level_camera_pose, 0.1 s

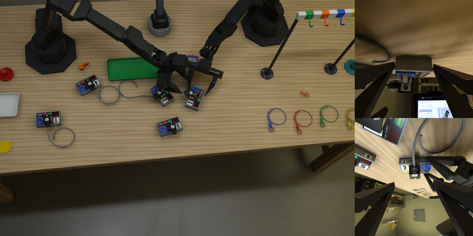R 109 1311 712, 66 71 -24, 32 3 95, 66. L 178 1390 730, -24 67 -70, 94 -1 -33, 66. Camera 1412, 6 92 40, 100 -7 0
R527828428566571476532503595066 L544847432476567430594499467066

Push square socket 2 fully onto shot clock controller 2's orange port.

R524828429566571476532503595066 L545844434476567430594499467066
